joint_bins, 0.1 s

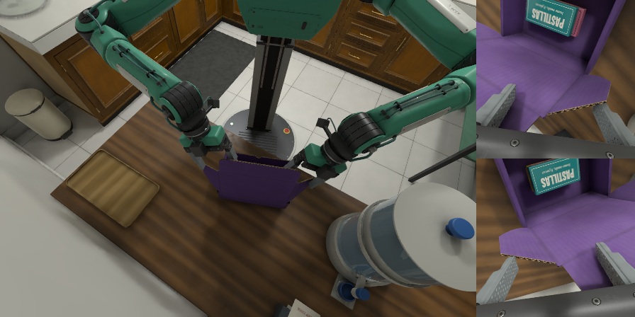R joints 74 43 -78 100 80 -66 61, 644 -136 238, 25 38 -89, 4 91 41, 100. L joints 83 39 -92 97 85 -56 64, 648 97 222, 23 -41 -88, -4 90 -43, 99. Torso joints 766. Base. Camera 910 -56 806, -46 -4 -89, -14 99 3

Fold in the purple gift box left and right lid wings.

127 128 127 135 113 128 151 221 128 128 127 135 112 128 153 221 128 128 128 128
